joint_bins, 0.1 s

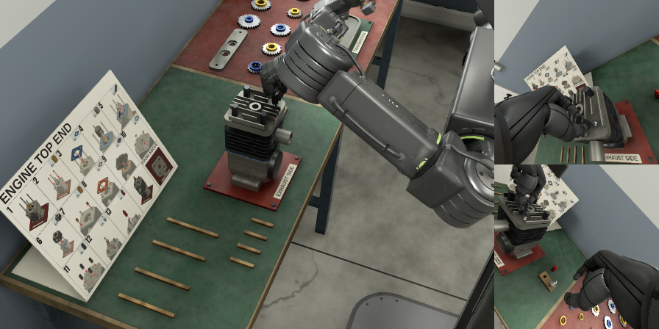R joints 129 81 -125 128 75 -58 36, 454 -289 1072, 0 0 -100, 97 26 0, 15, tips 13 20 104, 13 58 105, 5 37 62, -8 34 55, -18 33 50. L joints 116 -4 -115 92 84 -81 120, 496 -74 1053, -1 1 -100, -90 -44 1, 4, tips 13 -27 104, 13 -49 106, 6 -38 53, -8 -35 47, -18 -35 43. Torso joints 759. Base. Camera 150 930 1954, 26 -63 -73, -92 -38 1

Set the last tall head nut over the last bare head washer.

128 128 128 128 128 128 128 45 128 128 128 128 128 128 128 128 128 128 128 128 128 128 128 127 127 128 126 128 128 128 0 128 128 128 128 128 128 128 128 128 128 128 128 128 128 128 128 128 128 128
